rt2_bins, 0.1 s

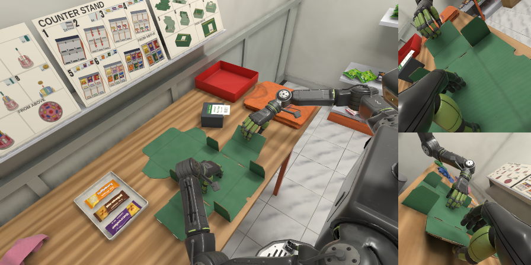R 464 -215 75, 13 47 -87, 23 84 49, 41, tips 15 18 124, 21 74 126, 4 74 126, -12 75 122, -28 77 109. L 485 51 17, 1 -1 -100, 1 100 -1, 80, tips 15 1 124, 21 -94 125, 4 -94 125, -13 -94 122, -28 -96 106. Base. Camera 154 459 816, 49 -53 -70, -77 -64 -6

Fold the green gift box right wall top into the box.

0 128 136 138 129 128 131 148 128 128 128 128 128 128 128 128 128 128 128 128 128 128 128 128 128 128 128 128 128 39 128 128 128 128 128 128 128 128 128 128 128 128 128 128 128 128 128 128
